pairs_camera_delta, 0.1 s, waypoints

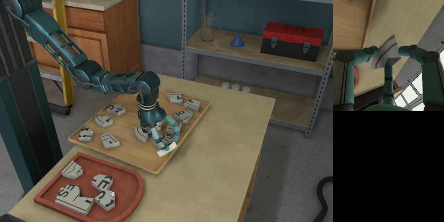R 4 114 1173, 48 84 27, 66 -14 -74, 44, tips 0 -31 152, 27 15 152, -26 15 152. Base. Camera 899, -2 -81 -59

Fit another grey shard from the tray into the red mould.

position x=-17 y=+15 z=-5 rotation rx=+12.1 ry=+17.8 rz=+12.5 grip=-15 thumb thumb_x=+0 thumb_y=+10 thumb_z=-4 index index_x=-13 index_y=-7 index_z=-5 middle middle_x=+12 middle_y=-7 middle_z=-5 | base forward=+0 left=+0 turn_left=+0.0
